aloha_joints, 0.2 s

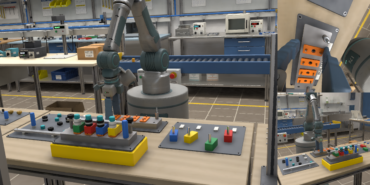R joints 19 21 126 -2 41 -99, 396 -130 42, -14 3 -99, -98 15 14, 68. Torso joints 115. Base. Camera 1765 273 496, -95 -20 -25, -19 98 -6
[0.330, 0.370, 2.195, -0.029, 0.715, -1.725, 0.75, 0.115, 0.000, 0.000, 0.000]

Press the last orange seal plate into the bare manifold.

[0.330, 0.371, 2.194, -0.029, 0.715, -1.724, 0.82, 0.115, 0.000, 0.000, 0.000]
